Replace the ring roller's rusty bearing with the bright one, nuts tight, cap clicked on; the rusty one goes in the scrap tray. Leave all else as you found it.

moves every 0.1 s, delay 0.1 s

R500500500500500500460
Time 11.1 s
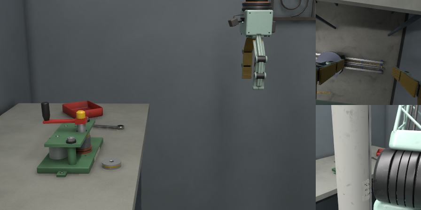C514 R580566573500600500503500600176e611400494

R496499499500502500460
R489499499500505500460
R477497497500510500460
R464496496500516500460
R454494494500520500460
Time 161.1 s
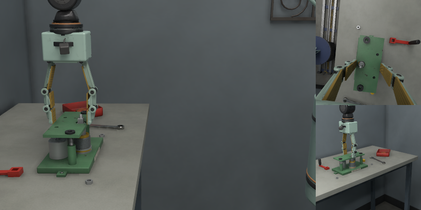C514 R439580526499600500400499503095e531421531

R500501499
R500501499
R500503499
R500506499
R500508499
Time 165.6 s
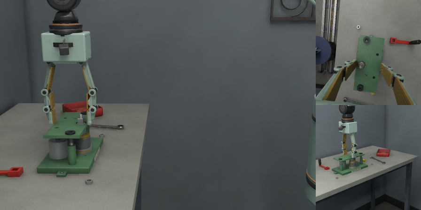C514 R439580526500600500400500502095e531422530

R501502499
R501503499
R501505499
R500507499
R498497500500500501500
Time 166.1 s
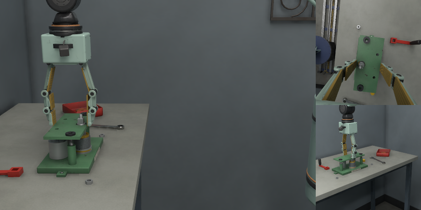C514 R440581526501600500400501502084e530423530

R497498500500500502500
hold
hold
R498502501
hold
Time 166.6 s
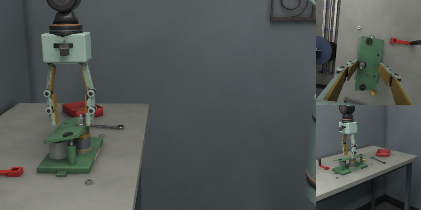C514 R440581526501600500400501503084e531422530

R498501501499500501500
R498500500
R498498500
R498496500
R498495501
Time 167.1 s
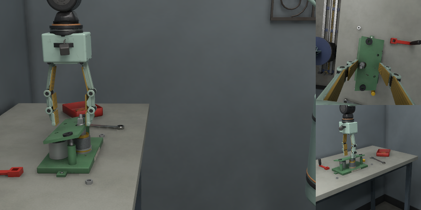C514 R440580526500600499400500503084e531421531

hold
hold
hold
hold
hold
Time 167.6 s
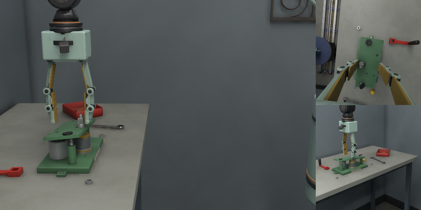C514 R439579526500600499400500503083e532421531

R500492500
R500483500
R500473501501502500500
R499470504502506499500
R498479509506514498500
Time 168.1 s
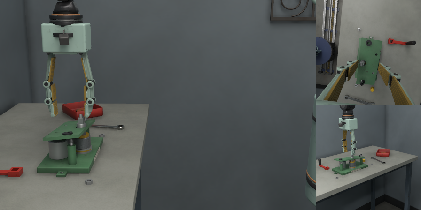C514 R439571526499600500400499505083e536416531

R496492514510521496460
R494502517512526494460
R494504519512529493460
R495504520512530491460
R495505520511530490500
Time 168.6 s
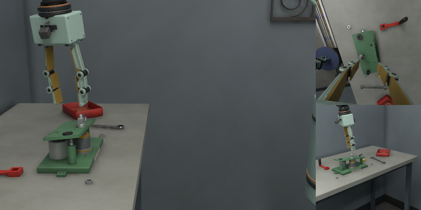C514 R437567534512598515412504548061e527427529

R494506520510530489500
R495506520509531488500
R494506519508531487500
R495506519506530487500
R496506518504528487500
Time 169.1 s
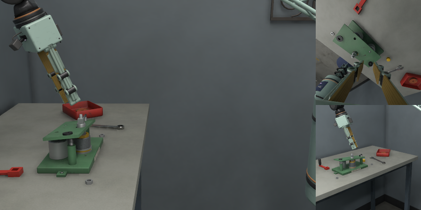C514 R434569544541590514453508588040e509455536

R497506517502527487500
R499509515501525488500
R503512513500522489500
R508514508499516491500
R510517503499508495500
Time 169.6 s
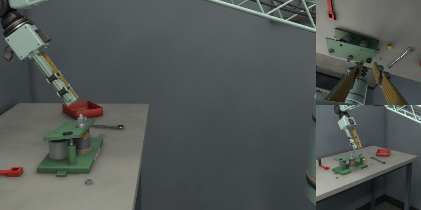C514 R433572552559580493498509600041e499483550

R509512499
R504505499
hold
hold
R500500500
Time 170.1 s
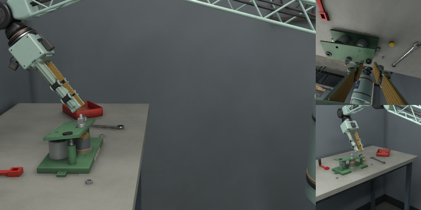C514 R436576553561579490503510599041e499483550

R503504499
R506508499500501499500
R509511499
R509513499500501499500
R508510499
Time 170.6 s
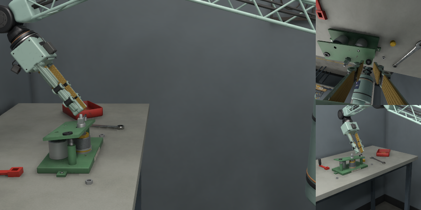C514 R439580552562578490504510599041e499481551

R505508499
hold
hold
hold
R500500500500500500473
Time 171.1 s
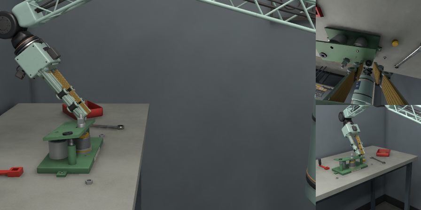C514 R441583552562578490504510599041e500479550

hold
hold
hold
hold
hold
hold
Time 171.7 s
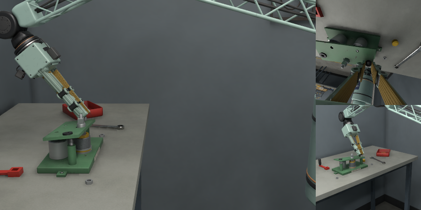C514 R441583552562578490504510599023e500479550

hold
R500496500501500502500
R501492500501500504500
R502491500501501509500
R503494500501501514500
R505495500502501517500
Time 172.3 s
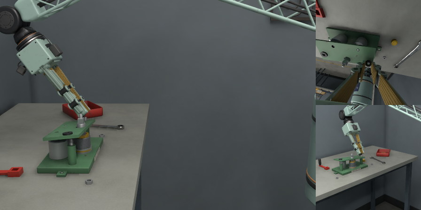C514 R442580552556582490504509599023e505464550

R504496500502501519500
R504497500502501519500
R505498500502501519500
R505499499502501518500
R504499499502501518500
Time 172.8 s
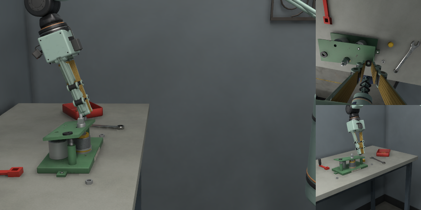C514 R445580552527596492503507600023e523433549

R503500499502501516500
R503500500502501513500
R501500500501500507500
R500499500
R499500500500500500500
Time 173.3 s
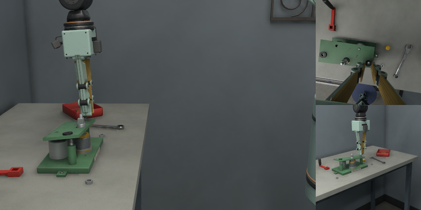C514 R446580551505600495503505600023e532420547

R500500500
hold
hold
R500501500
R500503500
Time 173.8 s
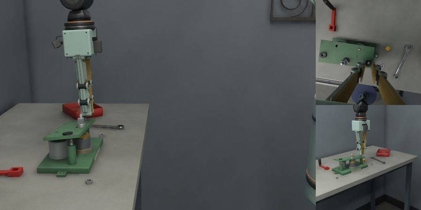C514 R446580551505600495503505600023e532420547

R500505500
R500505500
R500505500
R500504500
R500503500
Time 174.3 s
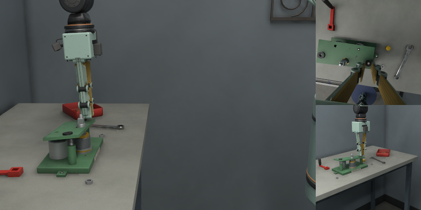C514 R446583551505600495503505600023e531422547

R500501500500500500513
hold
hold
hold
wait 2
R500493500
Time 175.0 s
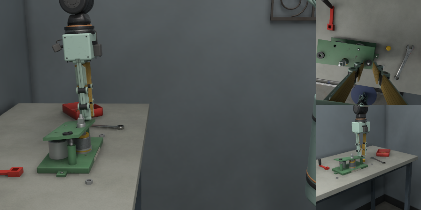C514 R446583551505600495503505600037e531422547

R500484500
R500472499
R500467497500497500507
R499472490500490500500
R497482481499482501500
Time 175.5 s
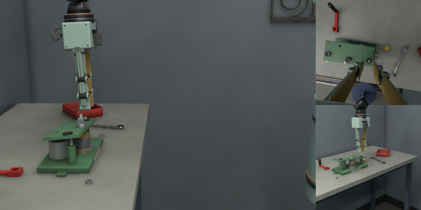C514 R446571550504600495500505600037e537415546

R495492470499472502500
R495498463498465503500
R495501458497461503500
R495501458496459502500
R495500457496459502500
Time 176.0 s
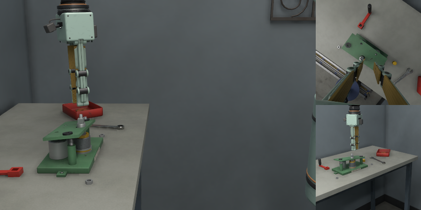C514 R443568530503600494436507577044e537415536

R494501457495459501500
R495500458495460500500
R495500460495462500500
R496503467495468500500
R497506476496476500500
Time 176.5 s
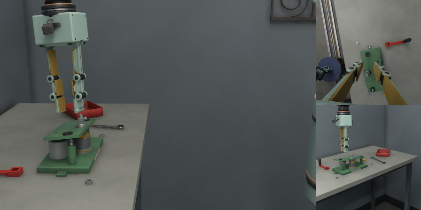C514 R441568510508599492403510520044e532421525

R498511487497487500500
R499514494498495500500
R500510499
R500503500
hold
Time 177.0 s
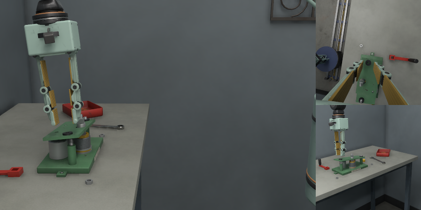C514 R440573505510599490401511502044e529424523

hold
R501504499
R501508499499500500500
R501513499
R501513499499500500500
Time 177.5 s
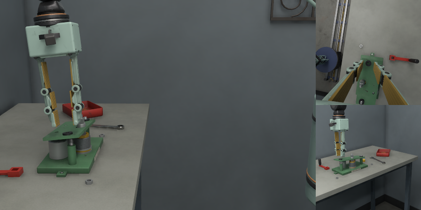C514 R440576504510599489401511502044e528426523

R501511499
R501508499
hold
hold
R500500500
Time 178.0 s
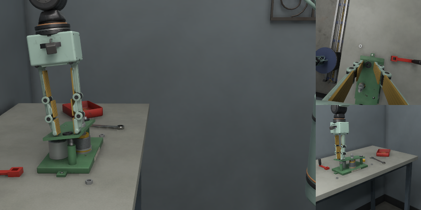C514 R441579504510599489401511502044e527427523

R500500500500500500470
hold
hold
hold
hold
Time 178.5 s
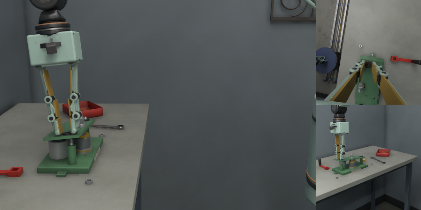C514 R441579504510599489401510502015e527427523

R500502500
hold
hold
R500499500
R500498500500500500521
hold
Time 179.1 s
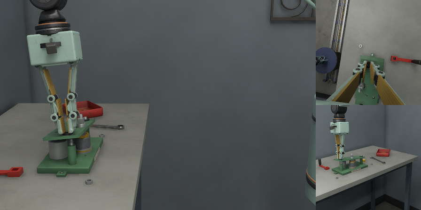C514 R441579504510599489401510502014e527427523

hold
hold
hold
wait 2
R500502500
R500504500500500500479
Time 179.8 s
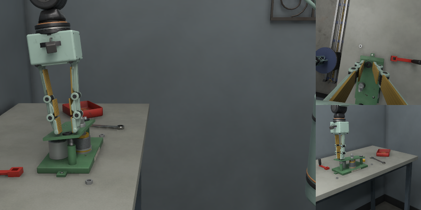C514 R440579504510599489401510502035e527427523

hold
R501501500
hold
R500500500
hold
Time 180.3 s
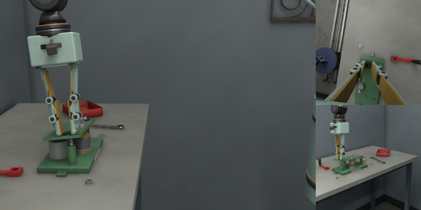C514 R441580504510599489401510502025e527427523

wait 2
R501499499
R503499499
R504499498
R503500498
hold
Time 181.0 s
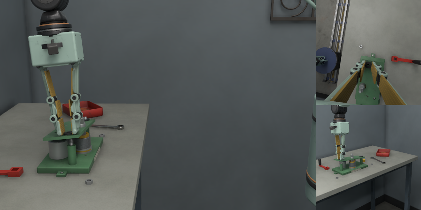C514 R442580503510599489401510502025e528426523

R500500500500500499510
hold
hold
hold
R500499500500500500540
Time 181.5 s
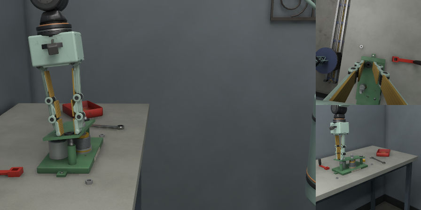C514 R442580503511599489401511502036e528427523

R500494501500500500540
R499487502500500501540
R497477505500500500540
R495472510500500500540
R494478521500500500531
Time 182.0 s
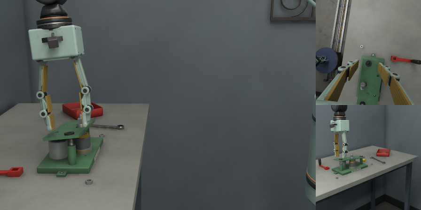C514 R441573505510599489401511502094e531423524

R494489531
R493498538
R493500539
R494504536
R495510529
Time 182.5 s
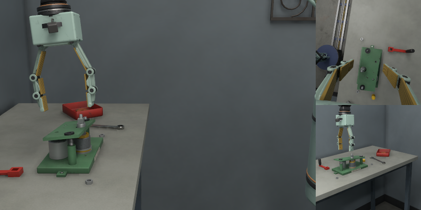C514 R438568522510599488401510502118e529423535

R498519517
R501524505
R502524499
R502517498
R502508499
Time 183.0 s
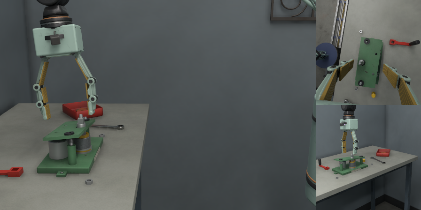C514 R437579528511599488401511502118e525428537

hold
hold
hold
R500507499
R501514499
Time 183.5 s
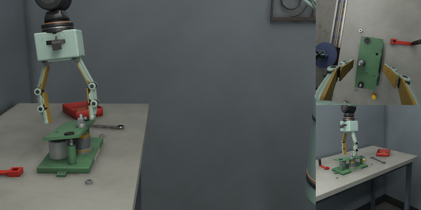C514 R438580528510599489401510502118e525429537

R501516499
R502511499
R501506499
hold
hold
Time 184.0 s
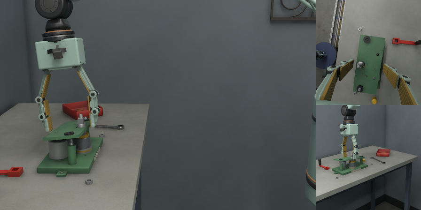C514 R438586527510599489401511502118e524431537

R500500500500500500465
hold
hold
hold
hold
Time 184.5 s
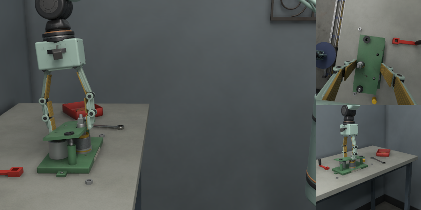C514 R438586527510599489401511502095e524431537

hold
hold
hold
R501498500500500502500
R501496500500500504500
R502495500501500506500
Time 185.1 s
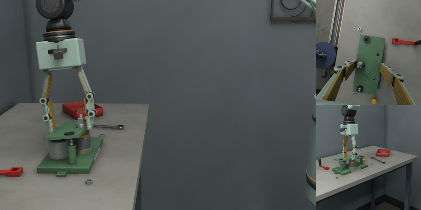C514 R439586527507599489400508502095e525429537

R501495499501500505500
R501494499500500502500
hold
hold
hold
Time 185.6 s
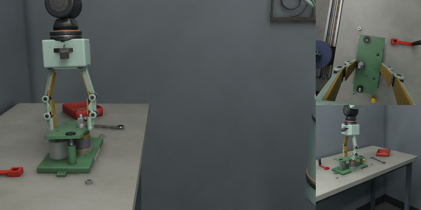C514 R439586527503599490400504502095e527426536

R500496500
R500496500501500501500
R500497499502500501500
R500497499503500501500
R500498499503500501500
